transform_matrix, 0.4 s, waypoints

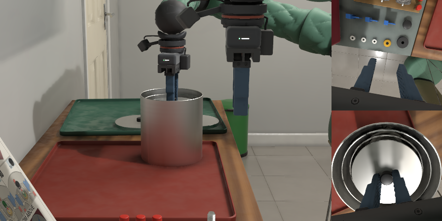R 605 61 168, 0 0 -100, -17 -99 0, 21. L 451 636 287, 0 0 -100, 1 -100 0, 38. Base. Camera 486 1470 479, 9 -97 -24, -100 -9 0
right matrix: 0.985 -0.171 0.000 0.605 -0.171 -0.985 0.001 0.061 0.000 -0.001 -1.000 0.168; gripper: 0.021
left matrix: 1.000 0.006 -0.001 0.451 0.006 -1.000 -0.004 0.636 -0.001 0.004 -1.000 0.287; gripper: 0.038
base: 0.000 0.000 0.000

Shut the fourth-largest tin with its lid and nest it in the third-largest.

right matrix: 0.985 -0.170 -0.001 0.605 -0.170 -0.985 0.000 0.061 -0.001 0.000 -1.000 0.146; gripper: 0.036
left matrix: 1.000 0.006 0.000 0.451 0.006 -1.000 -0.004 0.636 0.000 0.004 -1.000 0.287
